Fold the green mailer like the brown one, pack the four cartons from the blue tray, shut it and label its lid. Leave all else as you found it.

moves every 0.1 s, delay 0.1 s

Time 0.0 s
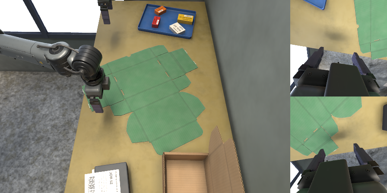C559 R457668347500600500498500400094e371619373 L456658453500600500498500400094e375618491

hold
B502500495
B507499481
B513498463
B518497449
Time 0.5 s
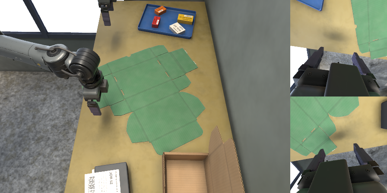C559 R455668342500600500494500400094e370619372 L458658449500600500494500400094e377618490

B521497440
B521496438
B520497443
B516498454
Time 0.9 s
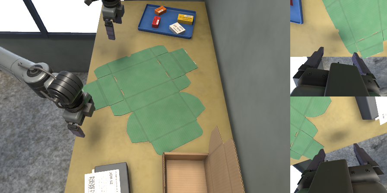C559 R445668321500600500476500403094e367619366 L466658425500600500476500403094e393618481

B510498470
B504499487
hold
hold
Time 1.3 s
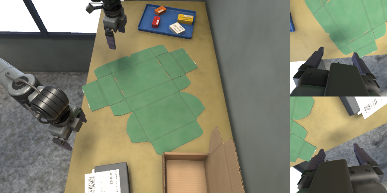C559 R439668312500600500469500405094e364619363 L468658414500600500469500405094e402618475

hold
hold
R499501513498505498460 L509502504498505498460
R499502528497511496460 L520505509497511496460
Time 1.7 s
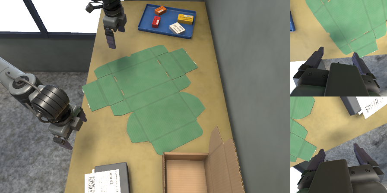C559 R439668313500600499468500405094e364619363 L469658415500600500468500405094e402618475

R498504543497513496460 L529508515497513496460
R499503548496513496500 L537508516496513496500
R498503550496513495460 L540509516496513495500
R498503551496513495460 L540509516496513495460
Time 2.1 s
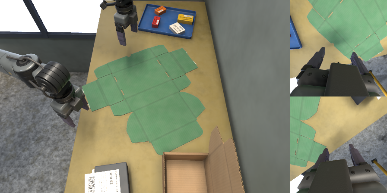C559 R438669332506600493450497413060e353621368 L483661421506600493450497413079e404617475

R498503552497513496460 L540509517496513495460
R499503551497513496462 L541509517496512495460
R499503551497513495500 L540510518496512495460
R498503552497512495500 L540509517496513495472
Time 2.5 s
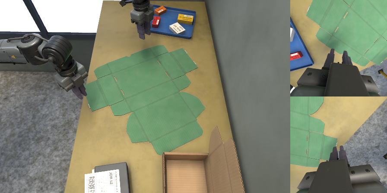C559 R437671358511598484432496427000e341620359 L503666430511598485432496427014e414614474

R498503552497512496500 L540509517496513495500
R499503552497513496500 L541509517496513495500
R499503552496513496500 L540509518496512495500
R499503550496513496500 L539508517496512495500
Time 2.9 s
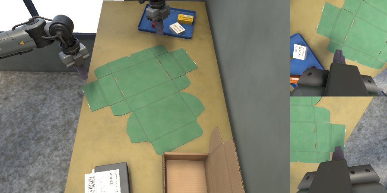C559 R436672378514596477420497439000e347618350 L518670436513596477420497440000e424609475

R499502543497513495500 L533507514497513495500
R499502533497512496500 L524505510497512495500
R499501518498507498500 L511503505498507497500
hold
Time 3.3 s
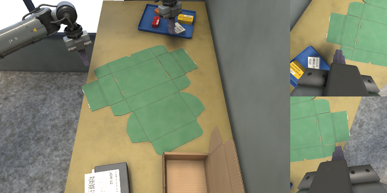C559 R435673394515594469411500455000e364615348 L531673442515594470411500455000e438600479

hold
hold
L501501501
R501505500e500505500 L500505501e501504500
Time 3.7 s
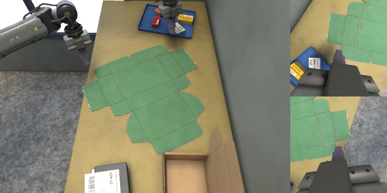C559 R435673395515594469410500455000e365615349 L531673442515594470410500456000e439600480

R500513500e500513500 L500512500e501512500
R499520500e499519500 L499521500e501518500
R500524500e499521502 L500525500e502519500
R501523500e499521501 L500523500e502519500
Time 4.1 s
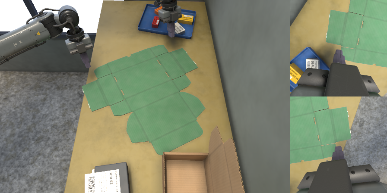C559 R435680395515594469411500455000e365620349 L531680442515594470410500456000e439604480

R500521500e500520500 L501520500e501520500
R500520500e500520500 L501520500e500520500
R500517500e501520499 L500517500e499521499
R500510500e502516497 L500509500e498519499
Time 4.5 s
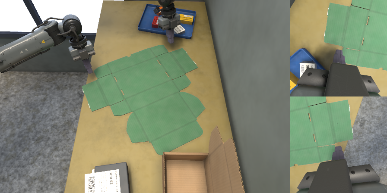C559 R435689395515594469411500455000e365629349 L531689442515594470410500456000e440613480

hold
hold
R500500500500501500500
hold
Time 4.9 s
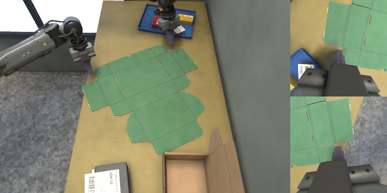C559 R436691395515594469411500455000e365633348 L531691442515594470410500456000e439618480

hold
R501506500 L499507500
R502515501 L499516500499500501500
R500520502 L497520501
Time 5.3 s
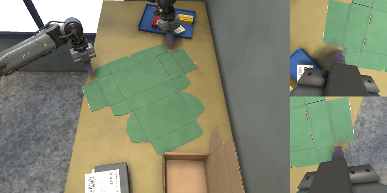C559 R436693395515594469410500456000e365633349 L531693441515594469410500456000e439617480

R499519501 L497518501
R499513500 L497513500
R499505499 L499506500
hold
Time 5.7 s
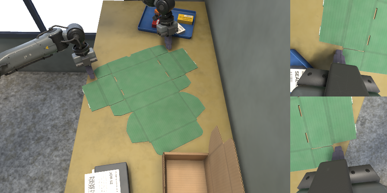C559 R435699395515594469410500456000e363634352 L529699442514594469410499456000e441615480

hold
R500502500 L500502500
R499503500 L499504500
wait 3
R502502500 L499502499
R505500501 L499501498
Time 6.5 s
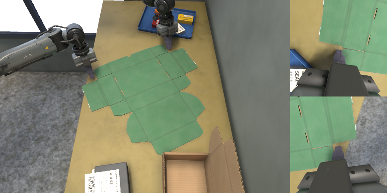C559 R435699395515594469410500456000e363634352 L529699442514594469410499456000e441616480

R508500503 L497500496
R508500503 L494500495
hold
R502499501 L496500498
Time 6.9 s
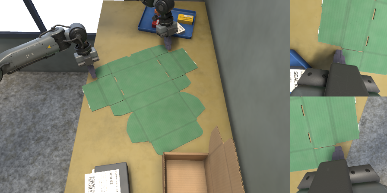C559 R437699396514594469410499456000e365635354 L529699441515594469411500455000e440617480

R503495501 L496496498
R503489502 L496492497
R505485503 L495488497
R506485502 L493487497
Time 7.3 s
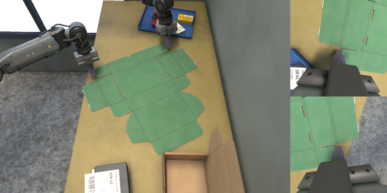C559 R437697396514594469410499456000e365634353 L528697441516594469411500455000e438618480

R503490498501498498500 L491493500500499501500
R500497494501495499500 L488501504500496501500
R497500490500494499500 L483503506499494501500
R497499489500493499500 L480501507499493501500
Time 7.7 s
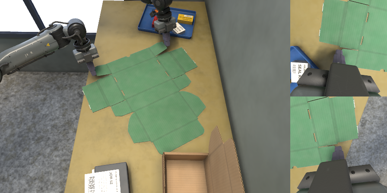C559 R438693395515594470412499453000e365634351 L526693441517594470412501453000e433622480

R497499486500491499500 L477501507500492501500
R497499483501490499500 L474501508500491501500
R497498480501489499500 L468501509500489502500
R497498477500487499500 L464501511499487502500
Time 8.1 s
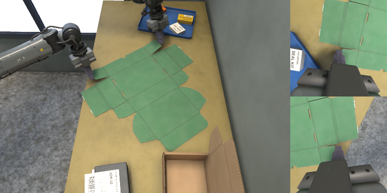C559 R437693388519594472418499442000e359633346 L518692445521594472418501443000e421630481

R499499475500484499500 L460501510499485501500
R500499474501483500500 L455501510500483501500
R502498473501482500500 L451501508500482501500
R505498473500481499500 L450501506500482501500
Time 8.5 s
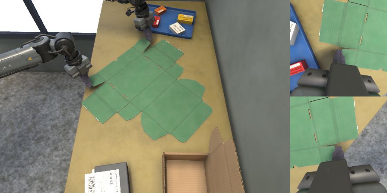C559 R436692377524594477433499426000e345634344 L502692450526594477433500426000e400637483

R507499473500481498500 L450501504499482501500
R509498474501481499500 L450500501499481501500
R509498477501481499500 L451500498499482501500
R511499480500482499500 L454499496499483501500
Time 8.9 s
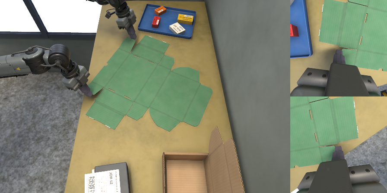C559 R438692364530594485456500410000e333636354 L481692453531594485456500410000e380639494

R511499482500484500500 L458499494499484501500
R511499485500486500500 L462500492499486501500
R510499489501488499500 L467500492500488501500
R509499492501489499500 L471499492500490501500
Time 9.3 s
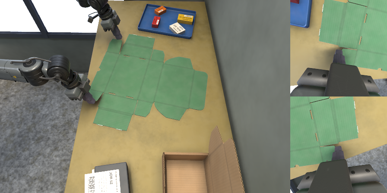C559 R443691356533594492478499402000e335638366 L464691452534594493479500402000e375637513

R508499494500490500500 L476499492499491500500
R507499495500492500500 L480499492499492500500
R506499497501493500500 L483499492499494501500
R506499499501495500500 L486499493499495501500
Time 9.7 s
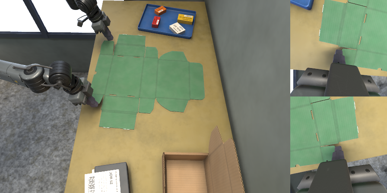C559 R446691352534594497493499400000e340639371 L453691449535594498493501400000e387633525

R503500501500497500500 L491500496
hold
hold
L498500497
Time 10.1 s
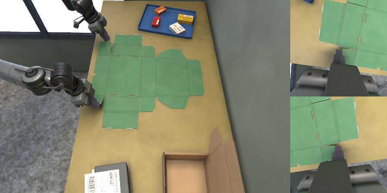C559 R448690351534594498497499400000e343639372 L450690448534594499498500400000e391632527

hold
hold
R500498504 L499497496
R500496504 L499495496
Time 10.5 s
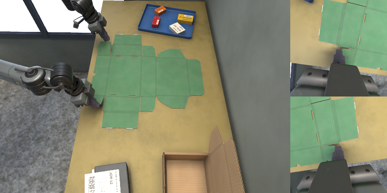C559 R448690351534594498497499400000e343639372 L450690448534594499497500400000e391632526

R500498496 L499498504
R499503486e506500500 L500503513
R499511485e503499493 L500511514
R500518490e499499488 L500518509
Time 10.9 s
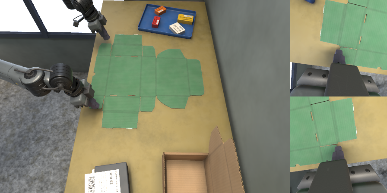C559 R447690349534594499498500400000e344640372 L450690451534594499497500400000e388632527

R500520498e496499487 L499520502
R500518503 L500519497e490505488
R500511507 L501511494
R500505506 L500504493
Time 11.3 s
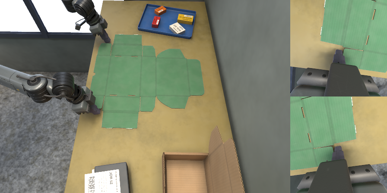C559 R448698347534594499498500400000e343639367 L450698452534594499497500400000e380633524

R500501505
R500499503 L501499499
R500493503 L499494497
R500487504 L499487495
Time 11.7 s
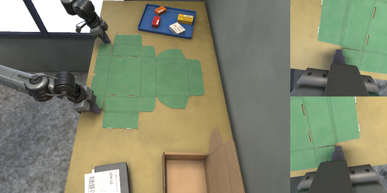C559 R447699349534594499497500400000e342639367 L450699450534594499497500400000e381634522

R501483508 L500482492
R501482511 L500481489
R501482515 L500481485
R500483518 L500483482
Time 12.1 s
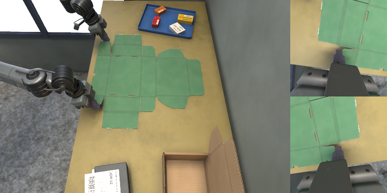C559 R448692352534594499497499400000e342639370 L449692448534594499497500400000e389633524

R501488525 L499488475
R501495530 L499494470
R500498529 L499498469
R500500527 L499499472
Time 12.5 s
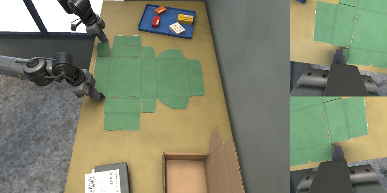C559 R448687362534594499498500400000e341639371 L449687438534594499497500400000e403632520

R501504527 L499504474
R501509526 L499509475
R500514522 L498515478
R500519518 L498519481
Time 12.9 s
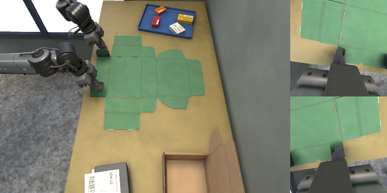C559 R448689373534594499497499400000e340639365 L449688426534594499497500400000e407634510

R500521513 L499521488
R500520508 L500521493
R500514504 L500515498
R500506501 L500505500
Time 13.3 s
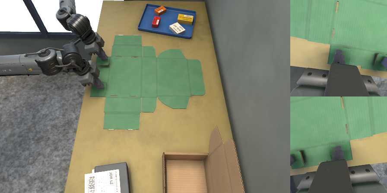C559 R448697379534594499497500400000e342638360 L449697420534594499498500400000e402637502

R499494497 L500492504
R500481490 L500479511
R502477474 L502477527
R505484461 L508484539
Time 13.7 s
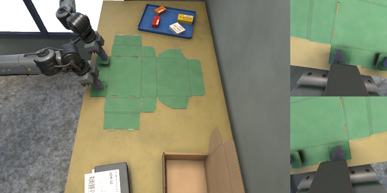C559 R448693377534594499498500400000e341639363 L449693422534594499497500400000e405636506

R515492460 L518492539
R528497465 L529496533
R540499473 L541500523
R545502481 L547503515
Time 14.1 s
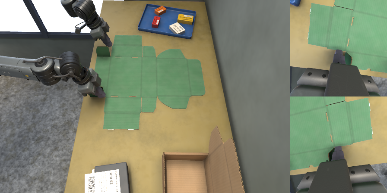C559 R455689361534594499498500400000e348639369 L456689438534594499497499400000e396635515

R547504484 L548505512
R547504485 L549505513
R547504486 L548505513
R547504486 L548504512
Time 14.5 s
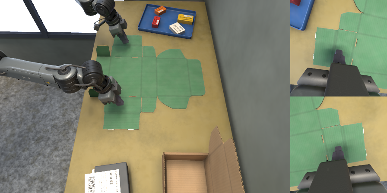C559 R475691353534594499498500400000e368636363 L477691445533594499497500400000e391638503

R547505486 L548505512
R546506486 L547506511
R540508488 L541508509
R532509491 L532509507
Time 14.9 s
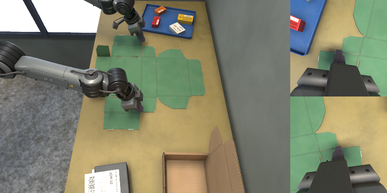C559 R496693347534594499498500400000e390625358 L498693450534594499497500400000e399638492

R517507496 L517506504
L505502502
hold
hold
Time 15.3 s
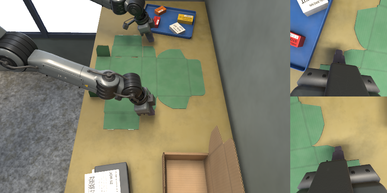C559 R505695345534594499498500400000e401616357 L507696452534594499497500400000e405636488

R499506501 L498506495500499500500
R498512503500499500500 L495512491
R497510505 L494510490
R499503506 L497504492
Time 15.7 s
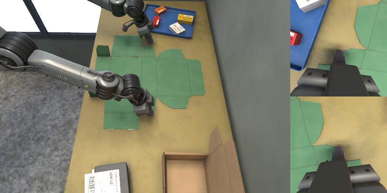C559 R504698346534594499498500400000e401616358 L506698450534594499498500400000e405636487

R501500505 L500500495
L500499496
R500495503 L500495496
R500490504 L500490496
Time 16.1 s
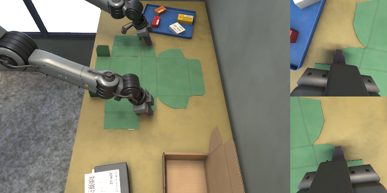C559 R504699347534594499498499400000e401616358 L505699448534594500498500400000e405636487

R500487506 L501485495
R500485507 L501483493
R500483510 L500482490
R500484510 L500483491
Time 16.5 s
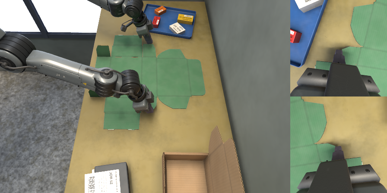C559 R504693348534594498498499400000e399618358 L505694447534594500498500400000e406636488

R500492500 L500490501
R500502488 L500500512
R499511485 L500511515
R499518490 L500518509
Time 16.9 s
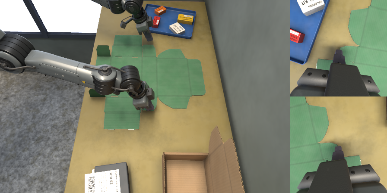C559 R504690347534594499499499400000e398619358 L505690448534594499498500400000e406636488

R500520498 L499521502
R500518503 L500519497
R500511507 L501511494
R500504506 L500504493
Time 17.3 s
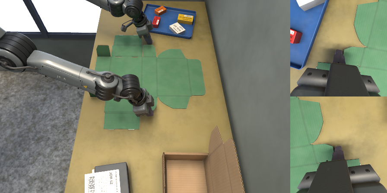C559 R504698345534594499499500400000e401616357 L505698450534594499498500400000e405637487

R500501504
R500499502 L500498498
R500493503 L500493497
R500488505 L500487495
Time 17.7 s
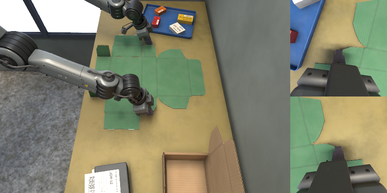C559 R504699347534594499498500400000e401616358 L505699448534594499498500400000e405636486

R500484508 L500483492
R500482511 L500481489
R501482515 L500481485
R501483519 L500483482
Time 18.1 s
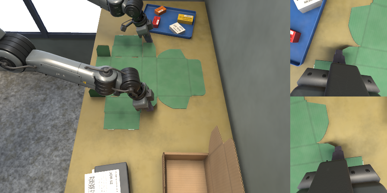C559 R504692349534594499498499400000e398619359 L505692446534594499498500400000e406636487

R501488526 L499489476
R500495531 L499494470
R499499530 L499498470
R500500527 L499500472
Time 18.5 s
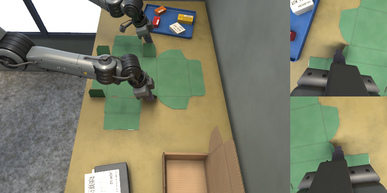C559 R504687359534594499499500400000e396621363 L505687436534594499498500400000e411635484

R501505527 L499504474
R500510525 L499509475
R500515522 L499515478
R500519518 L499519481
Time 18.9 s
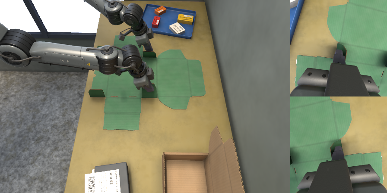C559 R504689371534594499498500400000e397622367 L505688424534594499498500400000e414632478

R500521513 L500521487
R500520508 L500520492
R500513504 L500514497
R499505500 L500505500
